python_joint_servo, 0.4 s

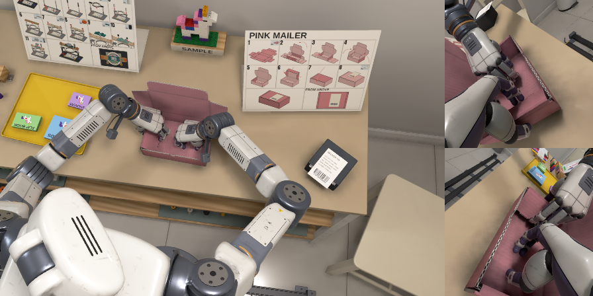R joints 53 27 -78 78 88 -52 -52, 514 -33 16, 0 -1 -100, 0 100 -1, 30, tips 17 21 123, 23 65 124, 6 67 124, -10 43 56, -22 42 51. L joints 32 23 -38 84 63 -79 -56, 516 95 40, 0 7 -100, -4 100 7, 41, tips 15 -18 124, 24 -74 125, 6 -75 125, -10 -40 66, -22 -39 60. Torso joints 753. Base. Camera 48 -254 1330, 34 8 -94, 23 -97 0
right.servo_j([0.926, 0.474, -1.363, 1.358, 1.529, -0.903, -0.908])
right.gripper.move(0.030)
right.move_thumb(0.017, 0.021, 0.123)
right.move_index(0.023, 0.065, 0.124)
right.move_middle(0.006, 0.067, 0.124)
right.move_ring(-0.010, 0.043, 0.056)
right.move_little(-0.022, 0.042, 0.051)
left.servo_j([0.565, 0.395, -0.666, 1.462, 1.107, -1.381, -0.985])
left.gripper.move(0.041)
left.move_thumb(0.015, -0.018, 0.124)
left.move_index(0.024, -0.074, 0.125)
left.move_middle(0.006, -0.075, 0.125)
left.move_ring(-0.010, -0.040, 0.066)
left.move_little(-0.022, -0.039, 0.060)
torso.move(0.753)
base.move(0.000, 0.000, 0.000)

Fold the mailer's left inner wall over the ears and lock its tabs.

right.servo_j([0.889, 0.461, -1.359, 1.306, 1.556, -0.879, -0.979])
right.gripper.move(0.016)
right.move_thumb(0.016, 0.032, 0.122)
right.move_index(0.023, 0.068, 0.125)
left.servo_j([0.583, 0.390, -0.684, 1.445, 1.083, -1.394, -0.972])
left.gripper.move(0.010)
left.move_thumb(0.019, -0.059, 0.110)
left.move_index(0.021, -0.053, 0.120)
left.move_middle(0.005, -0.052, 0.117)
left.move_ring(-0.010, -0.040, 0.061)
left.move_little(-0.020, -0.039, 0.055)
torso.move(0.751)
